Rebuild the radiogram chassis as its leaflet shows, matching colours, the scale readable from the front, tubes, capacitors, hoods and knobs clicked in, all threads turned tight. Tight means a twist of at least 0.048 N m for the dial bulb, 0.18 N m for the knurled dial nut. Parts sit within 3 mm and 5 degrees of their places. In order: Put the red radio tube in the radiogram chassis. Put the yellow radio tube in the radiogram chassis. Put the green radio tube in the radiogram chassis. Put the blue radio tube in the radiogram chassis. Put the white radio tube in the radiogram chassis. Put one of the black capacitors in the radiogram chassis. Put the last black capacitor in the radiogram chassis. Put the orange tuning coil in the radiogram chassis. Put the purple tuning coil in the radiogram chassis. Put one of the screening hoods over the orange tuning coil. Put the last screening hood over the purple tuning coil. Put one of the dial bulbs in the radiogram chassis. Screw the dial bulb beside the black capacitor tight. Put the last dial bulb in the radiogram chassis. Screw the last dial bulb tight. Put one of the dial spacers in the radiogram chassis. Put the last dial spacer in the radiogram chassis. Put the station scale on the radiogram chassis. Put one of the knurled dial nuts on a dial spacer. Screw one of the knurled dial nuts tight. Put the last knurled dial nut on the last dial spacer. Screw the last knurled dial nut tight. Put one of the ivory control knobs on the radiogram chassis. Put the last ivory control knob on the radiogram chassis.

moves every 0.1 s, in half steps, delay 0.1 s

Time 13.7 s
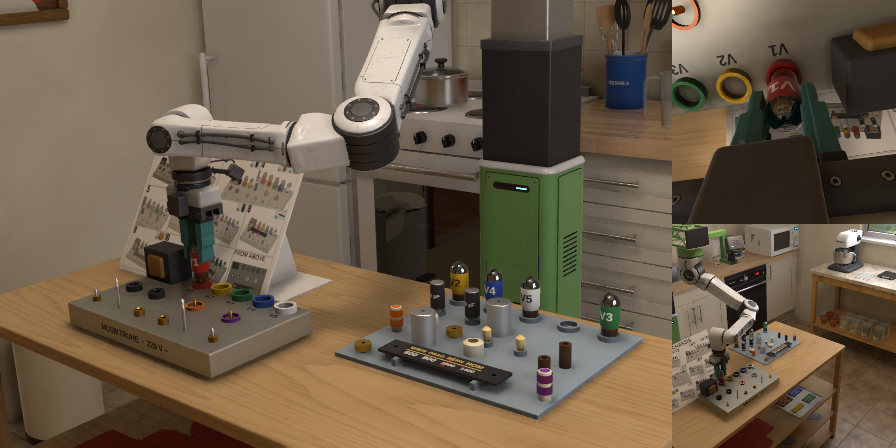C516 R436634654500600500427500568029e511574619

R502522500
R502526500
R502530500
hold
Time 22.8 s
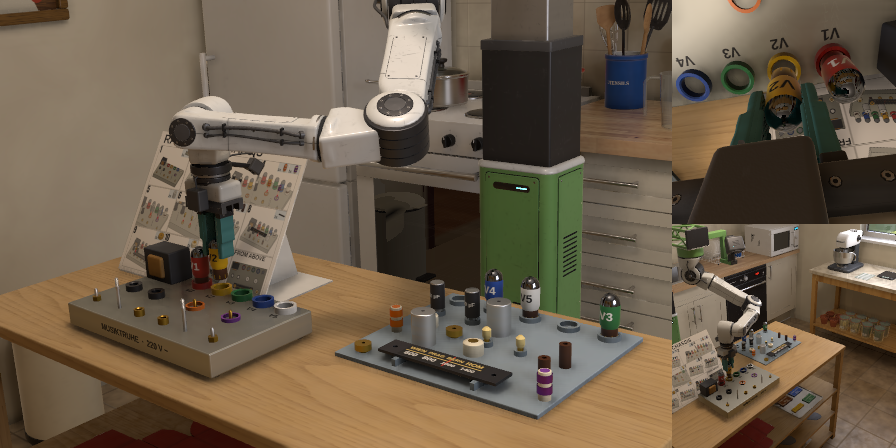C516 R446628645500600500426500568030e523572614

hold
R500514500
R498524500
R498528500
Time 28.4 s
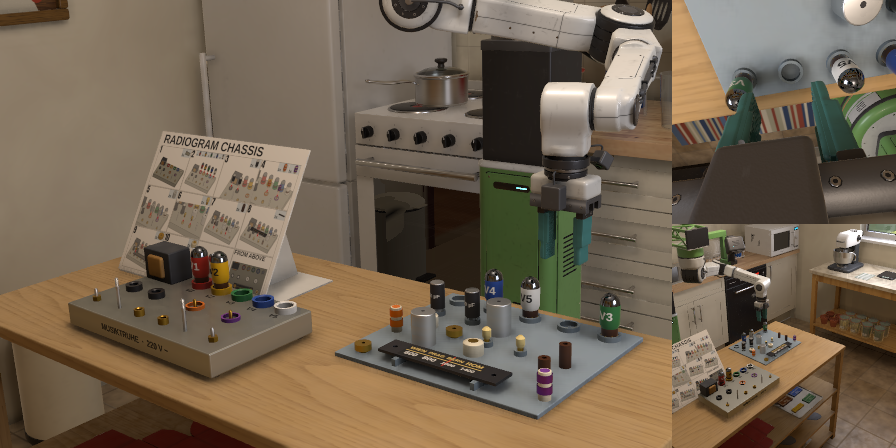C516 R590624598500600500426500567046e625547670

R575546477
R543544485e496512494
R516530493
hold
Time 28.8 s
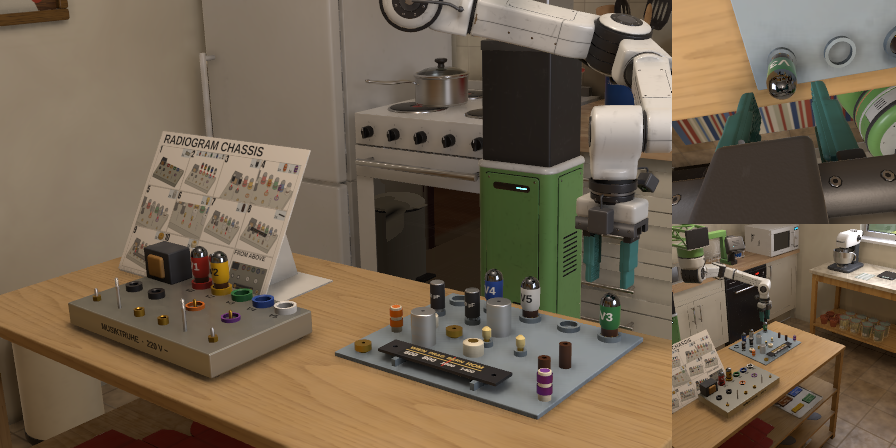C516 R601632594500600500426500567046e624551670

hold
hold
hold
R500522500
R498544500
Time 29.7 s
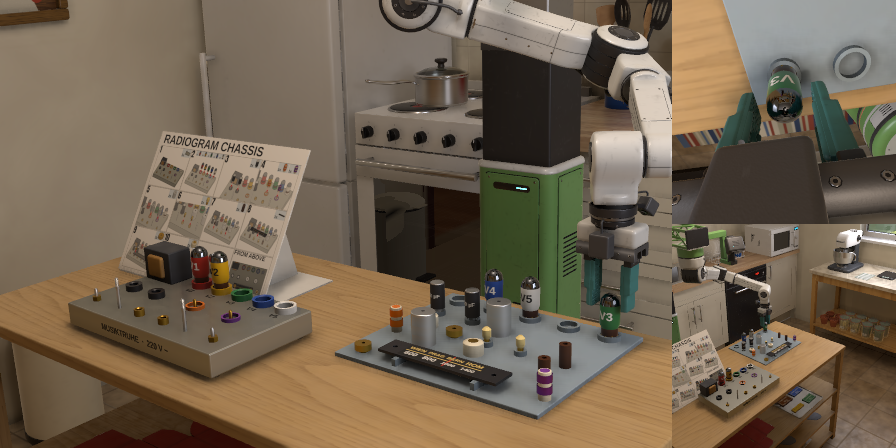C516 R601643594500600500426500567046e622557669

hold
hold
hold
hold
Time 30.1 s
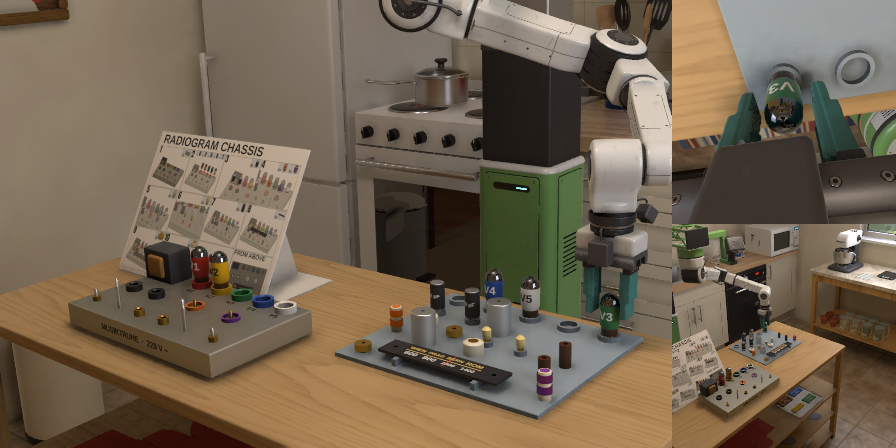C516 R601644594500600500426500567041e621557669

hold
hold
hold
R498478500500500500491
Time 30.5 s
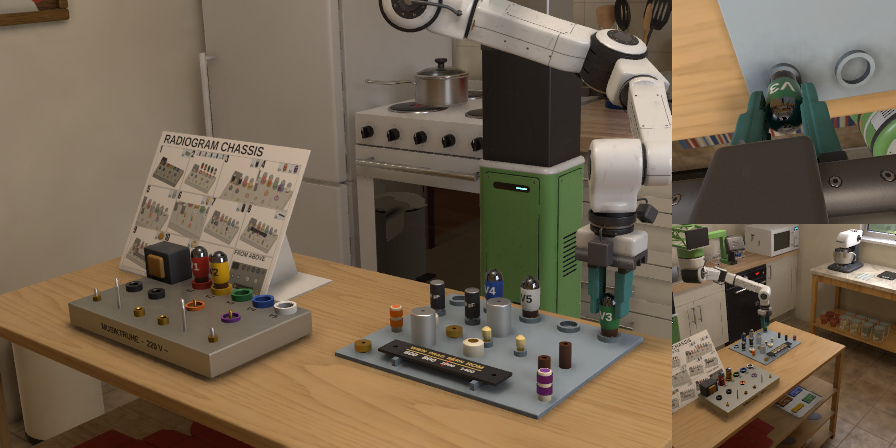C516 R601644594500600500426500567030e621557669

R488456503
R459442513e512462503
R425442521e510462497
R398448529e505470490
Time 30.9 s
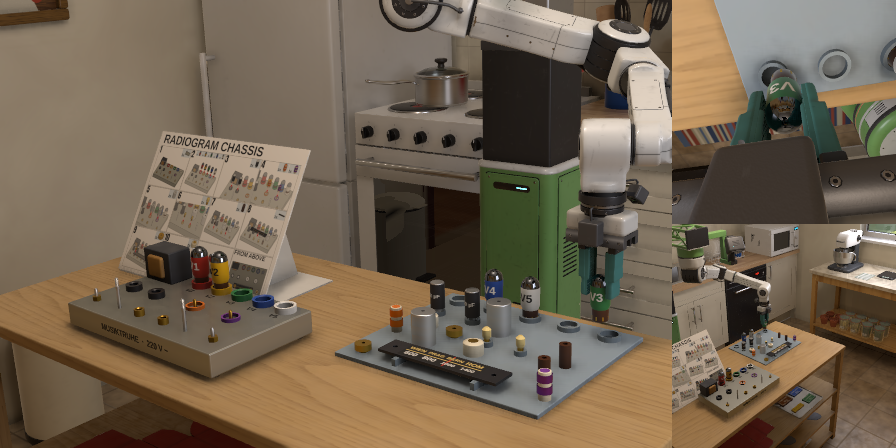C516 R593633596500600500426501567030e623551669

R382458534
R374466536
R372470536
R370476537502502502500
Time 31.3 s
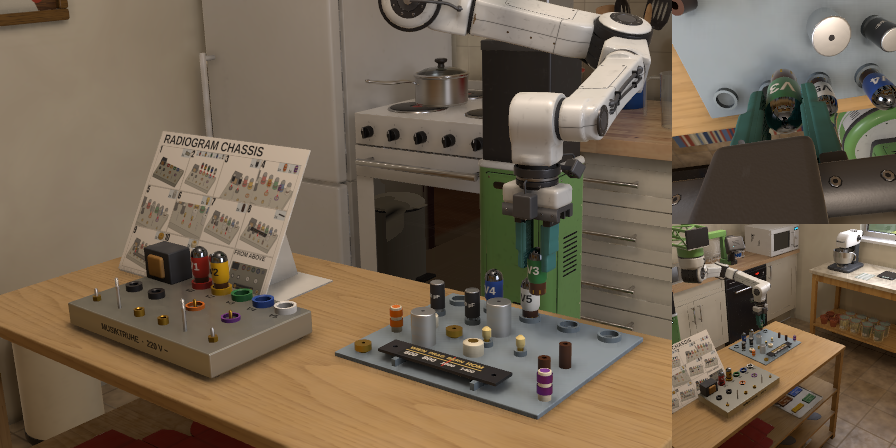C516 R568624604500600500426501567030e622550664

R370480537e469506432
R370484537
R370484537500500500500
R370488537
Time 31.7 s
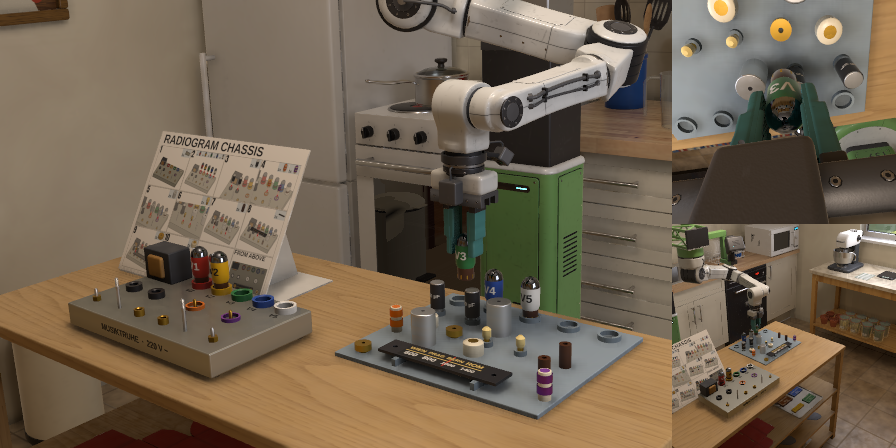C516 R541620611500600500426500568030e614553648

R370490537
R370492537
R370494537e400526408
R370496537e388524413
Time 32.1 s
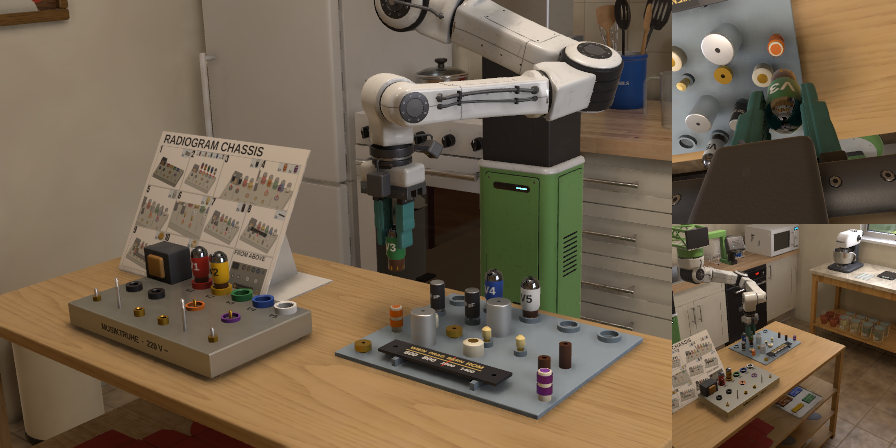C516 R514618619501600500426500568030e595560630

R370498537e377526422
R370502537e369528434
R370506539e362524445
R368510537500502502500
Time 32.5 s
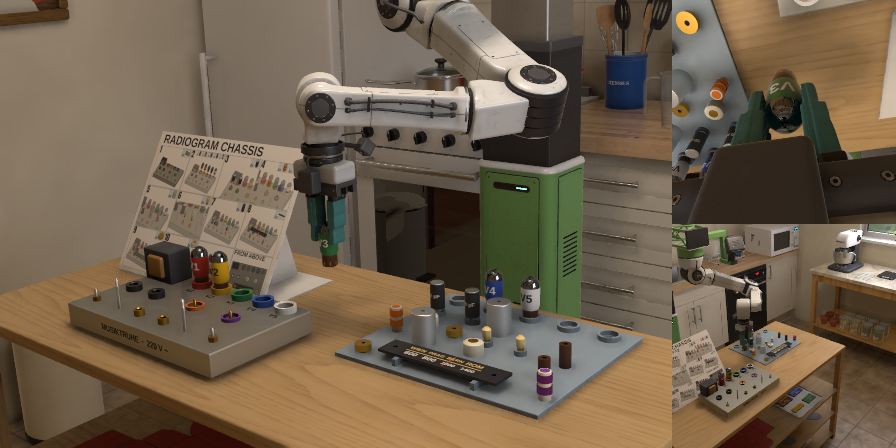C516 R484618627501600500426500568030e568566615

R370516537
R378526536
R388534533
R419540523e418512501
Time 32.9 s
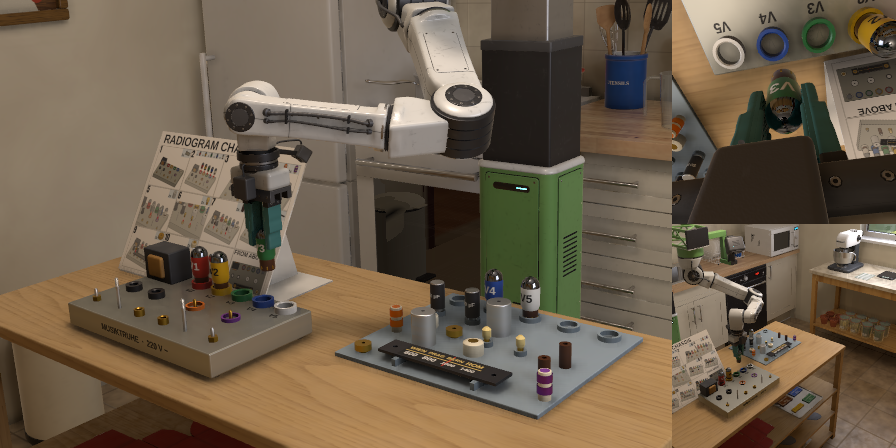C516 R459624635500600500427500568030e541571612

R453540511
R482528503
hold
hold
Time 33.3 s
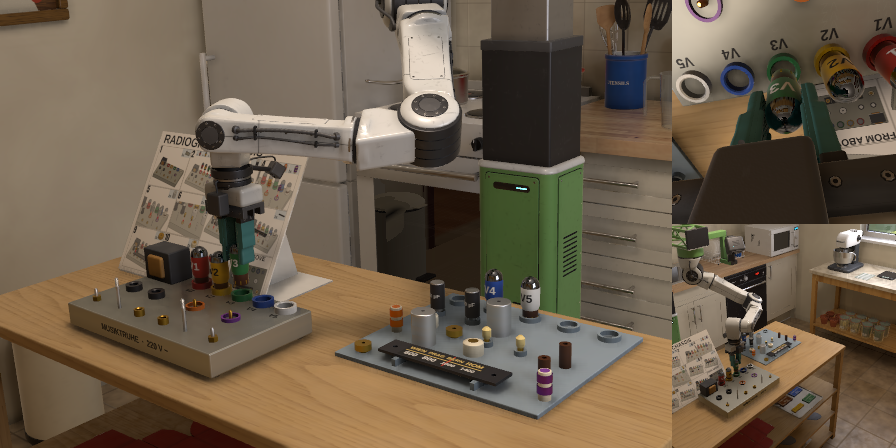C516 R455628636500600500427500568030e535573613

hold
hold
R500514498
R500524498
R500528500
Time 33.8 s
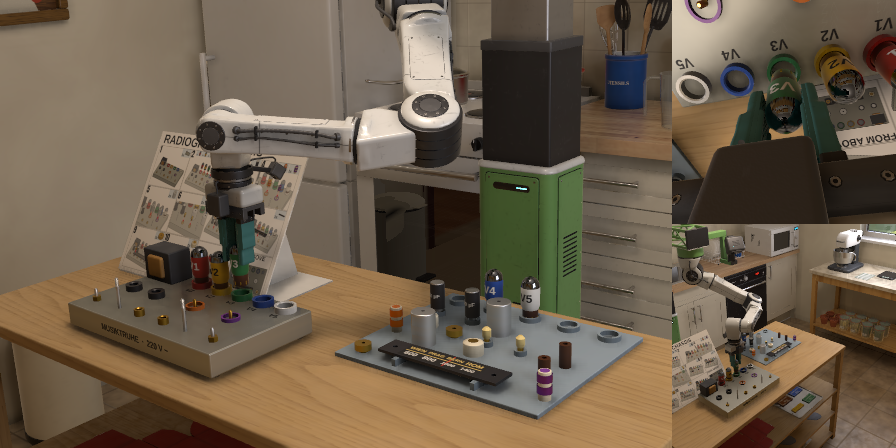C516 R455630635500600500427500568030e535574614

R500524502
R500522502
R500522500
R500522500
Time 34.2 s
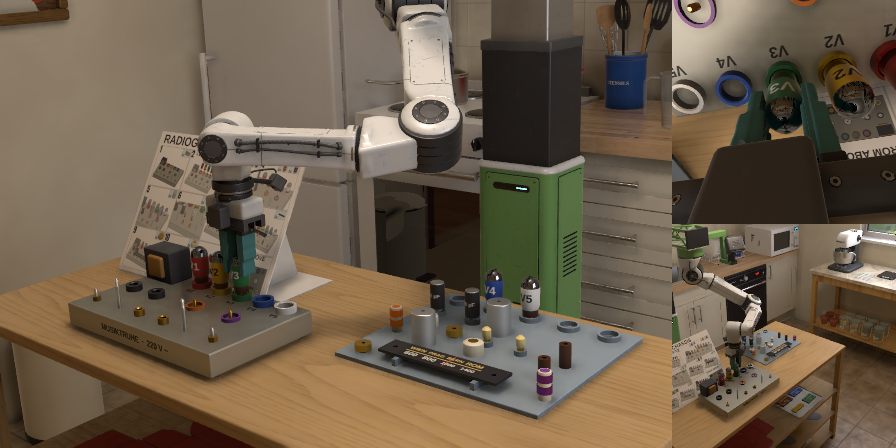C516 R455634635500600500427500568030e536575615

R500528500
hold
hold
R502520500
R502512500
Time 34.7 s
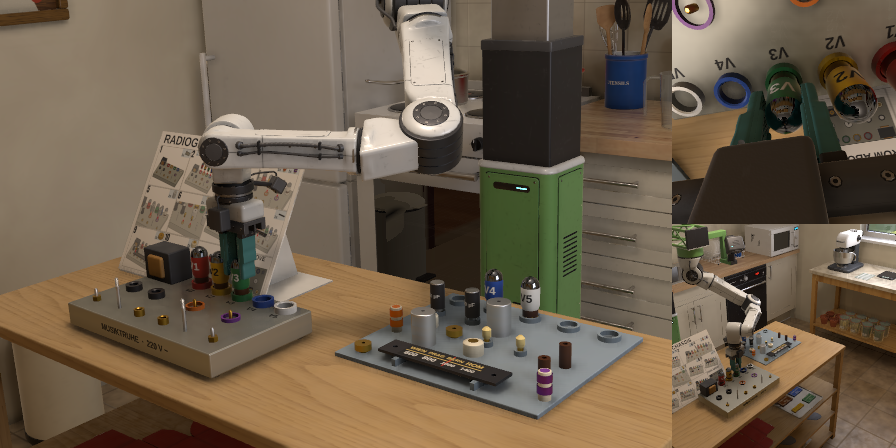C516 R455634635500600500427499568030e536576615

R500504500
R500500500
R500498500
hold
hold
R500502500
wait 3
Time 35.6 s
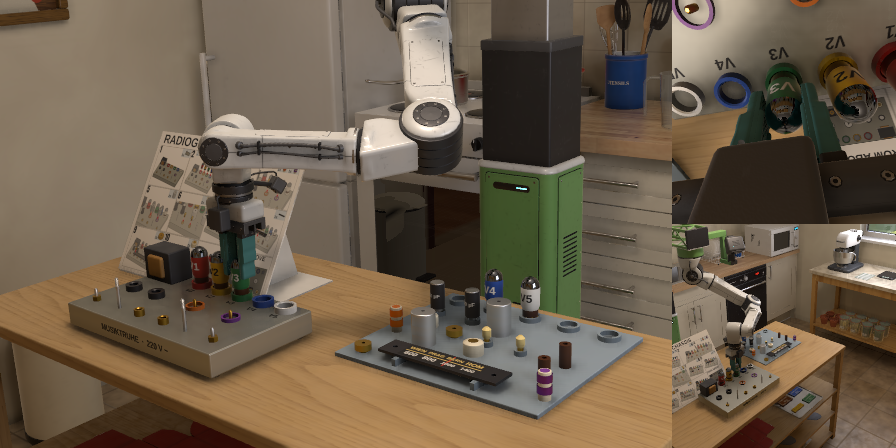C516 R455634635500600500427500568030e536576615

R500500500500500500510
R500498500500502500508
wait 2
R502500500500500498500
R502498500
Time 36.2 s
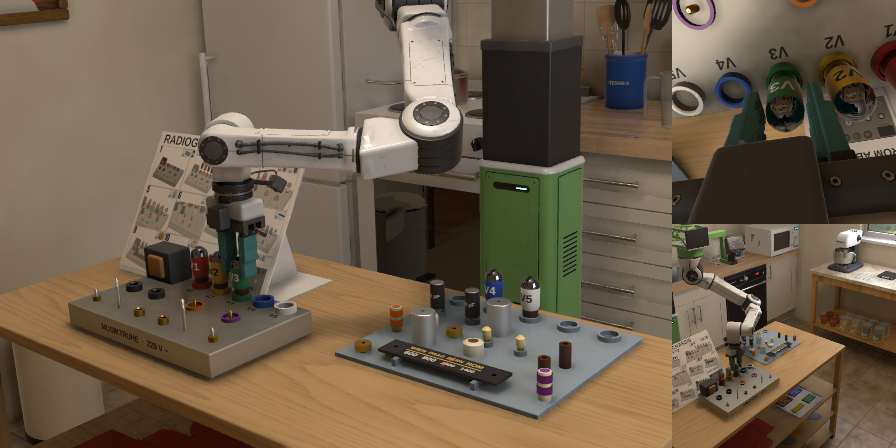C516 R455634635500600500427500569038e536576615

R500478500
R500456500
R506446500
R518446501500500500508
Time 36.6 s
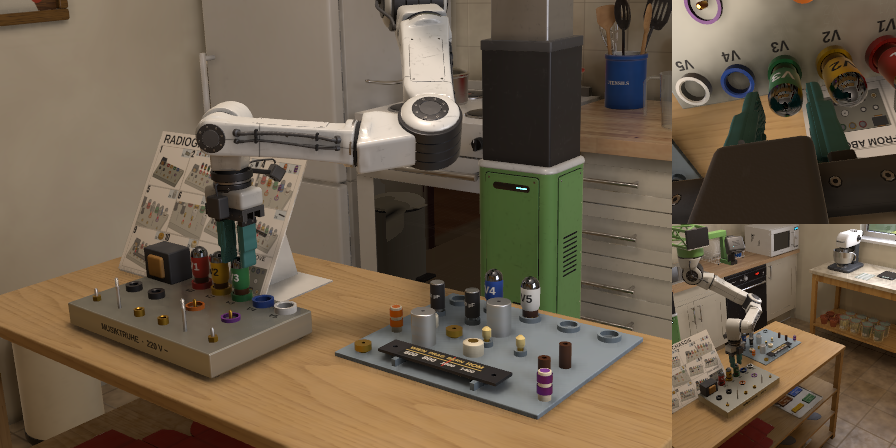C516 R456625635500600500427500569038e535573613

R550456497
R584466495e582482495
R612480493500498500500e612484503
R624488494e629486516
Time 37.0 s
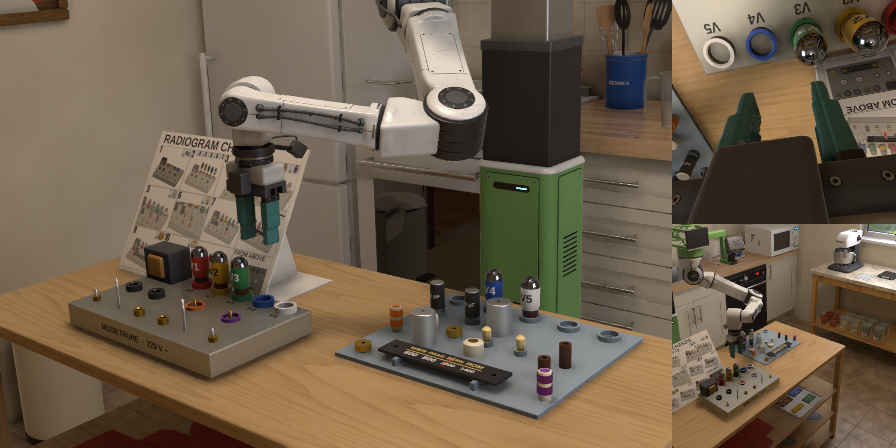C516 R474618634500600500427500568046e550569612

R630496494e636486531
R632500493e641480545
R632506493e642476557
R630508494
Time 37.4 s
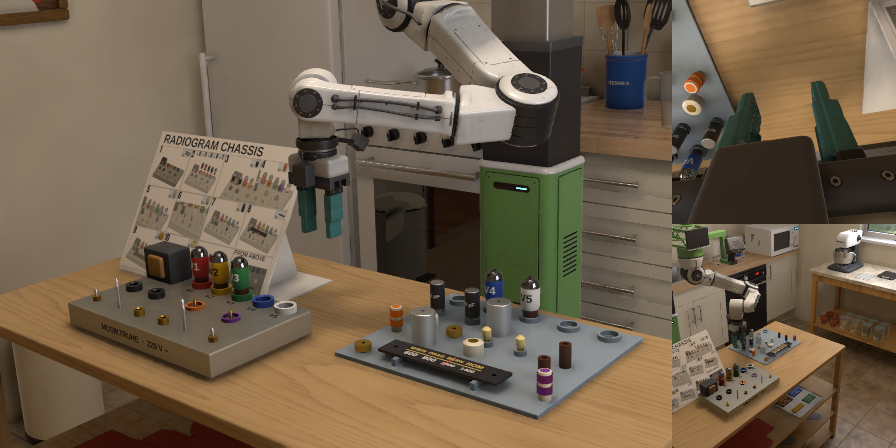C516 R498617633500600500427500568046e580566621

R630510494
R630514494
R630518494
R630520494
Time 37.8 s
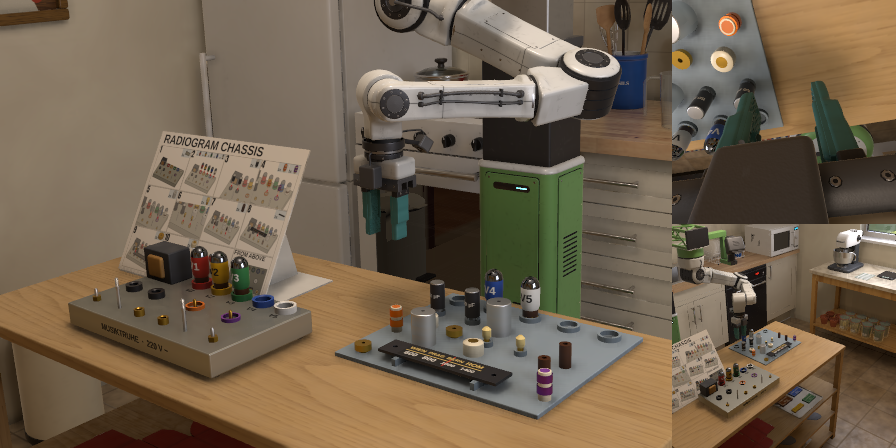C516 R528620631500600500427500568046e607559642

R628522494
R626528492e574446615
R620534492
R610540495
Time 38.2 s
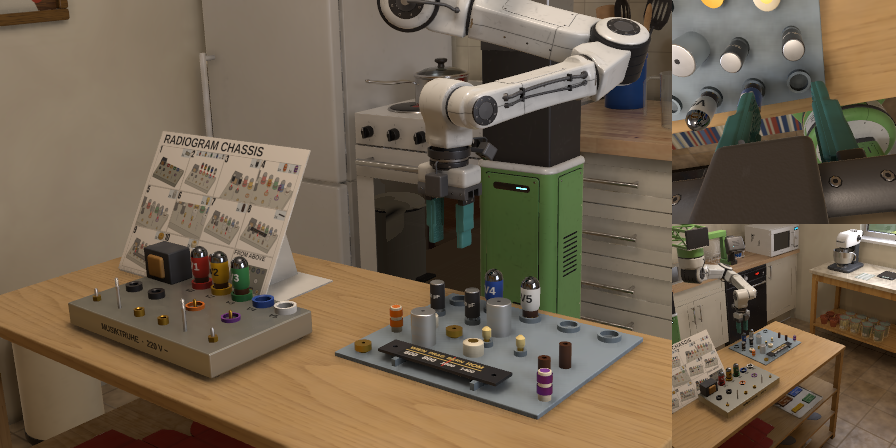C516 R553626630500600500427500568046e623550666

R580542497
R548540497
R520526499
hold
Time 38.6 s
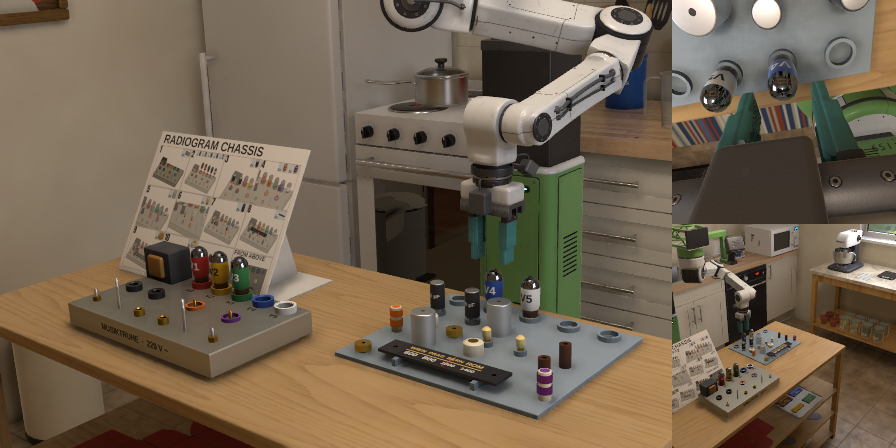C516 R562632629500600501427499568046e626549676

hold
hold
R500524500500498500500
R498546500
R498556502
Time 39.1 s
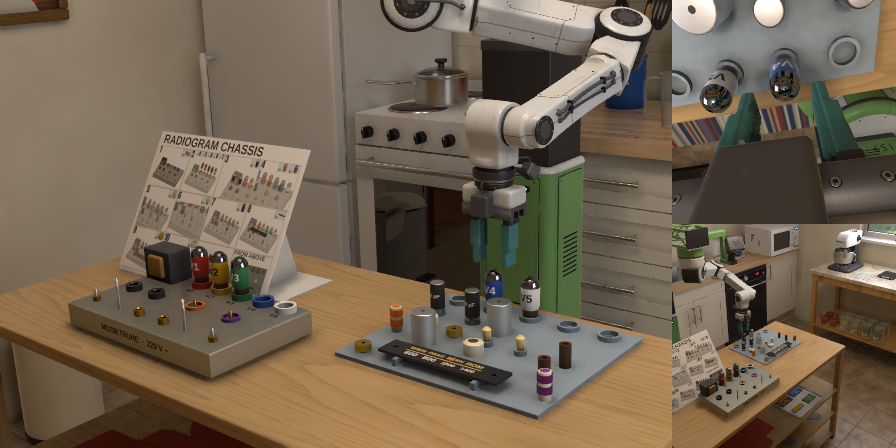C516 R562637629500600501426499567046e625552676

R500550502498500500478
R500532500
R500516500
hold
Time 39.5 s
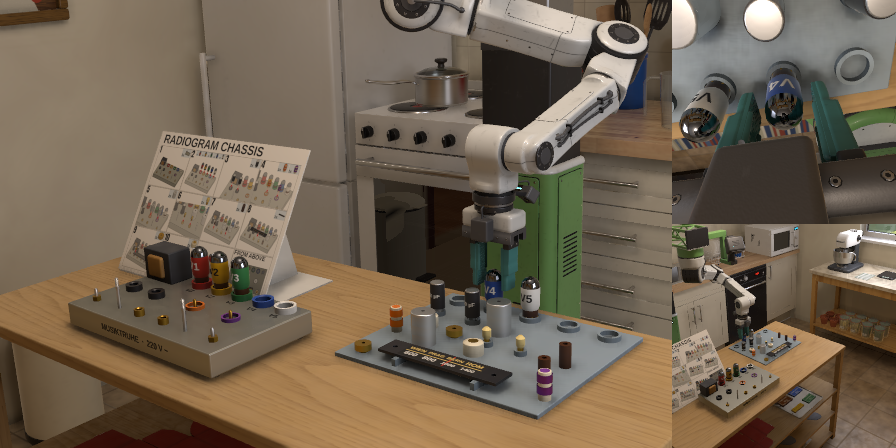C516 R562643629500600500426500567046e624556676

R500502500
hold
hold
hold
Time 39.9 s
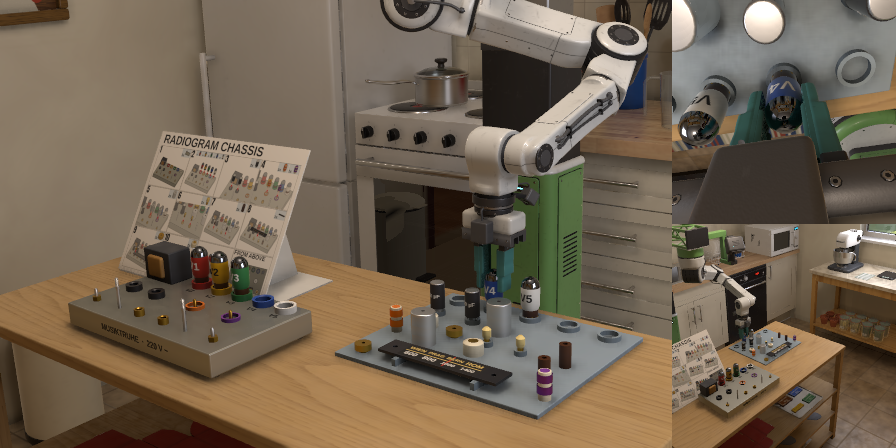C516 R562644629500600500426500567030e624556676

R500502500500500500491
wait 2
R498478500
R494450500
R470428500
R442420498
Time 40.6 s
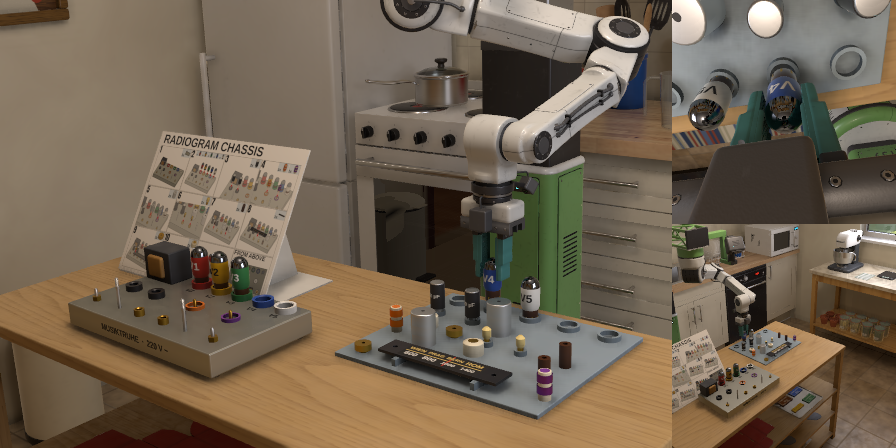C516 R560635629500600499426500567030e625552675

R412428498
R396440497
R381456496
R377466496
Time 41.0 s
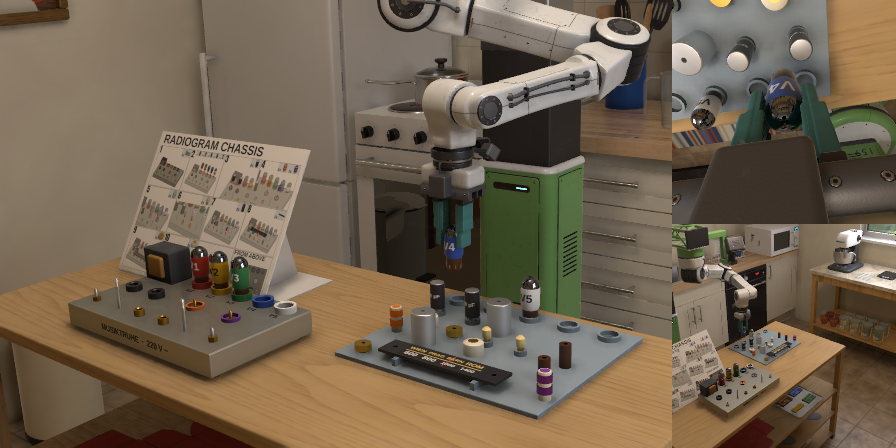C516 R536620628500600500426500567030e617554655

R375474496e407528372
R375480496500502500500
R373488496
R371492496
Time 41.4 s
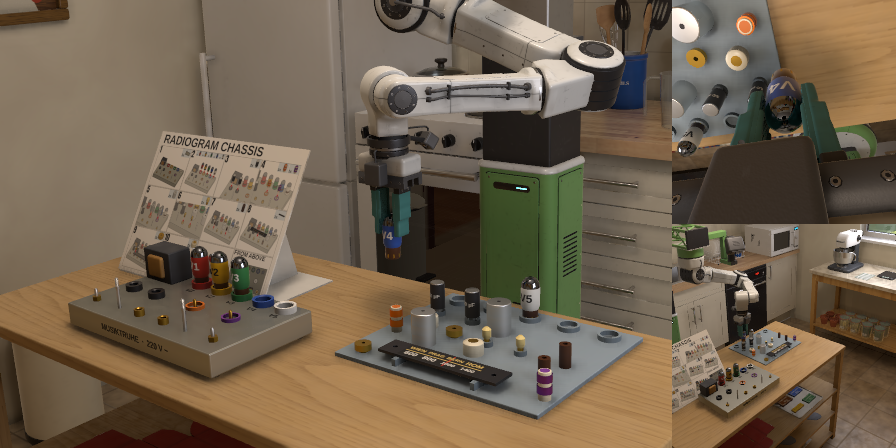C516 R510616628500600500427500568030e596560630

R373498496
R373504496
R373512496e368514444
R375520496e373510456
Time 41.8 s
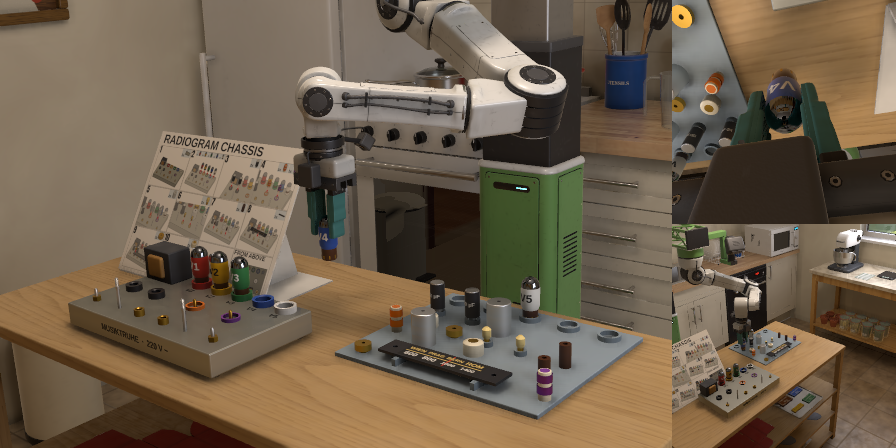C516 R487617627501600500427501568030e568565615

R383534496
R398546497
R432550496
R464546498500502502500
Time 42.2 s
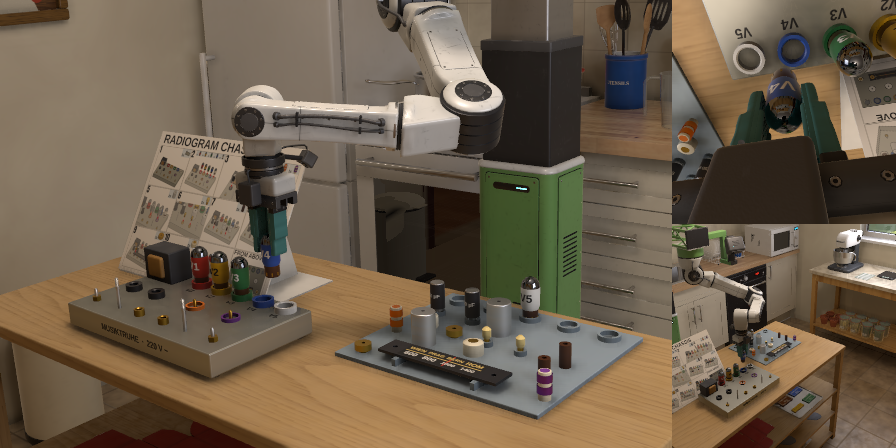C516 R466625627501600500427501568030e547569612

R488530497
hold
hold
hold
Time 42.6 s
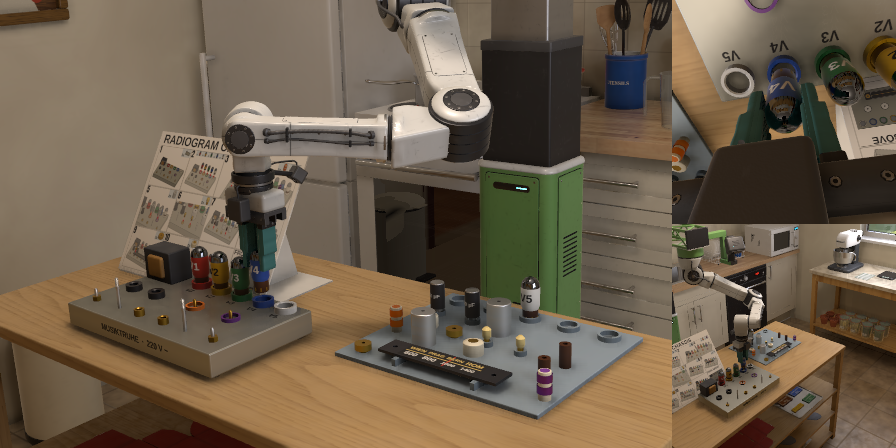C516 R465628626500600500427500568030e546571613

hold
R502512500
R502524502
R502528502
R500524500
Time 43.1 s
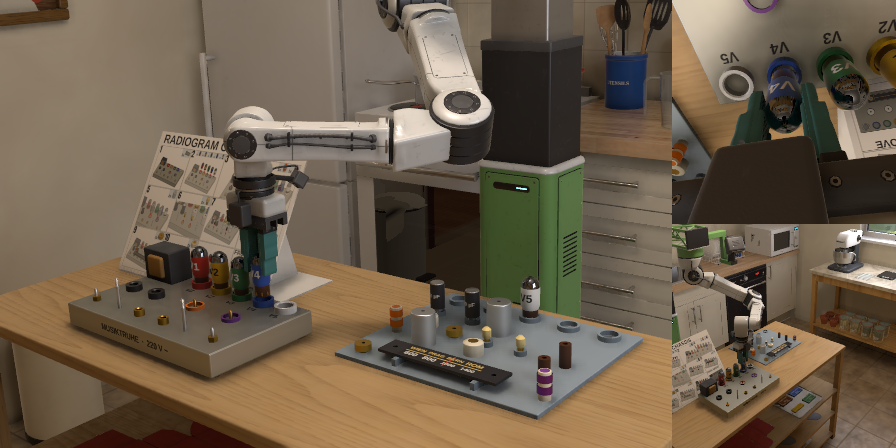C516 R465632626500600500427500568030e547573614

R500522500
R500524500
R500522500e498500500
R500526500
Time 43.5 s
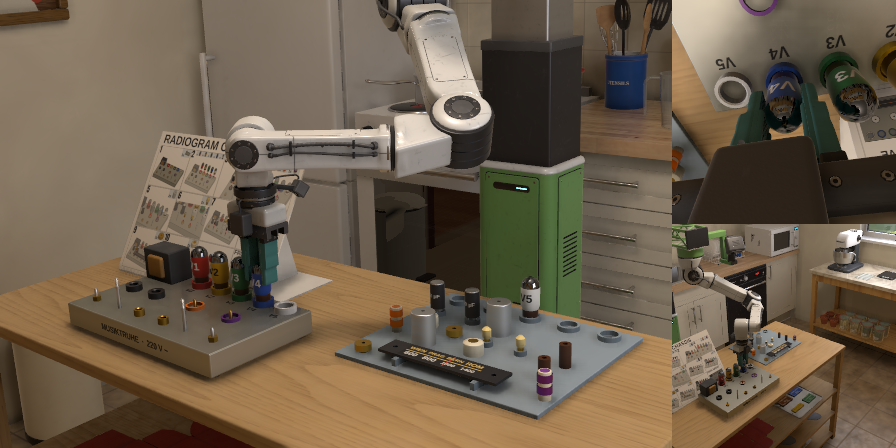C516 R465634626500600500427500568030e547574614

hold
hold
R500518498
R500510498
R500504498
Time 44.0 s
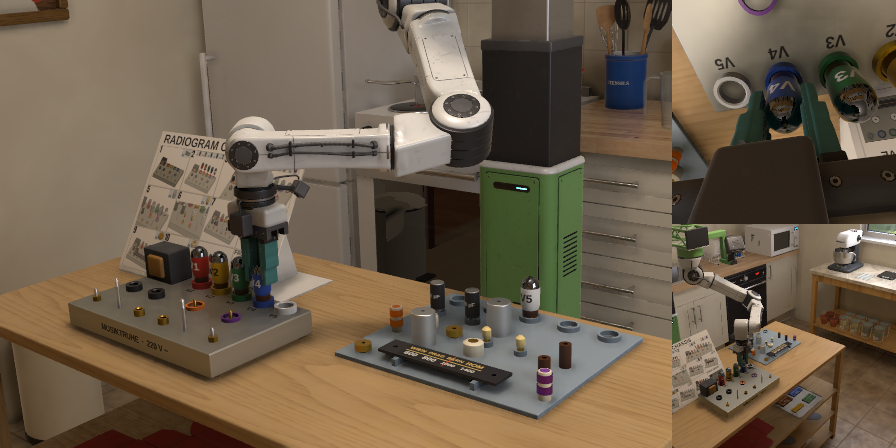C516 R465634627500600500427500568030e547574614

R500498498
R500496498
hold
hold
R500502500
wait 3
R500500498500500500510
R500496498500500500508
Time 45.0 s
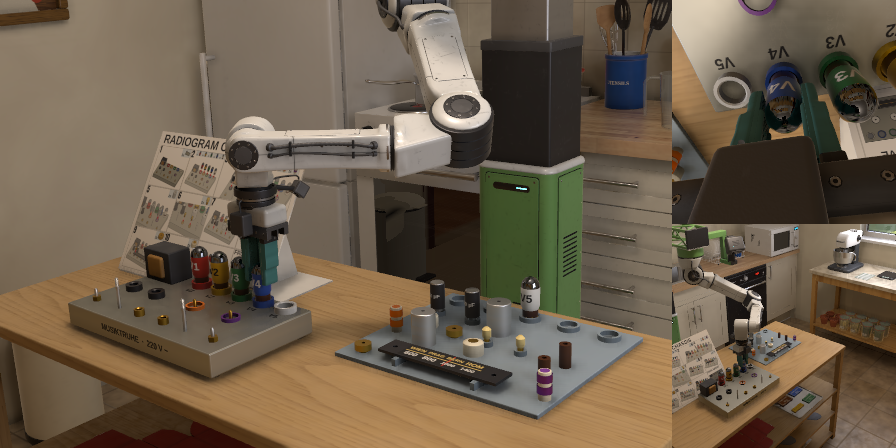C516 R465634627500600500427500569030e547574614

hold
hold
hold
R500498500
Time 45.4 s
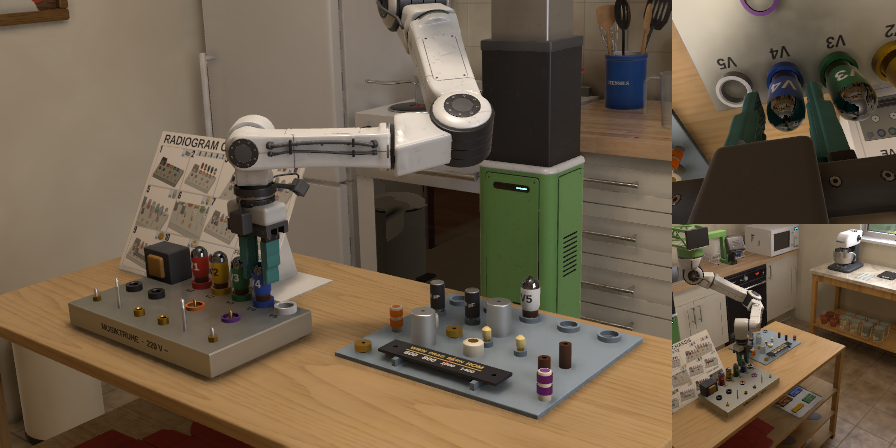C516 R465634626500600500427500568038e547573614

R500476500
R502454500
R508444499
R520448499500500498508
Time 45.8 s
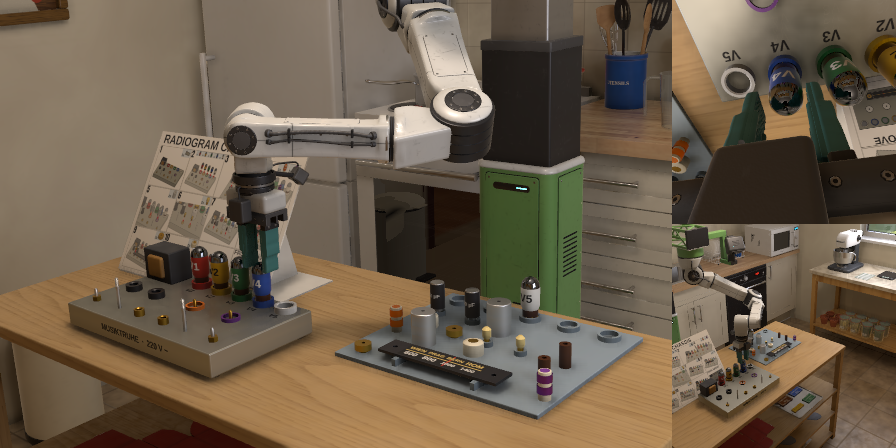C516 R466626626500600500427500568038e547570612

R554458496
R588468494500498500500e589476506
R616478490e620476520
R628488492e633476535
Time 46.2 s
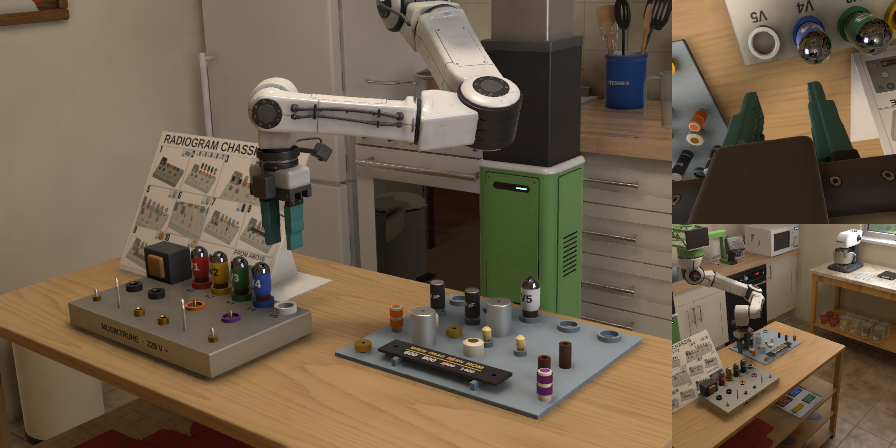C516 R485618625500600500426500568046e564566614

R632496491
R634500489
R634504489
R634508489
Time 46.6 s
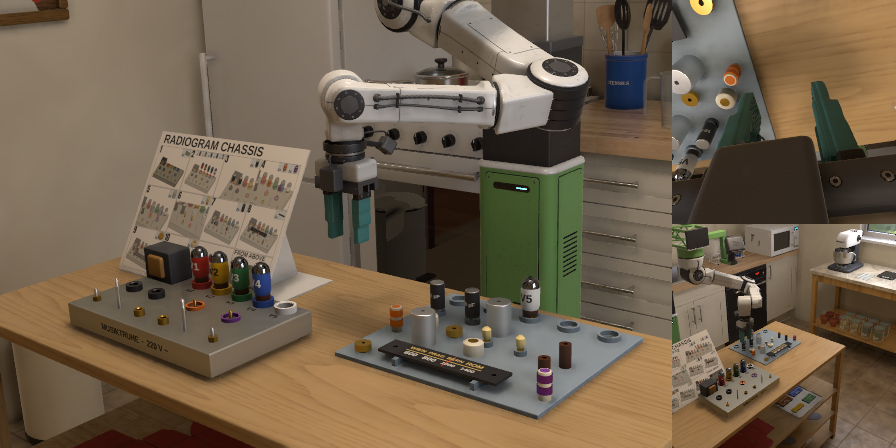C516 R513617622500600500427500568046e592562627

R632512491
R632514491e603460603
R632516489e591456608
R632518489
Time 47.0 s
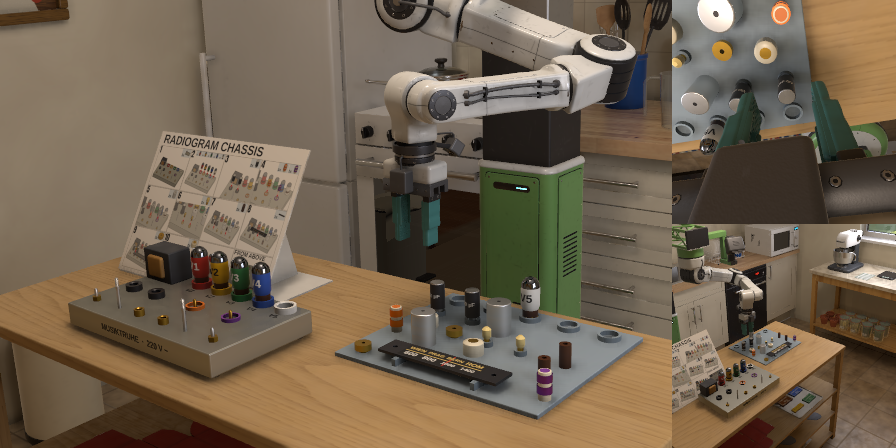C516 R540620620500600500427500568046e614555649

R632524489
R630528490
R624534490
R612540493
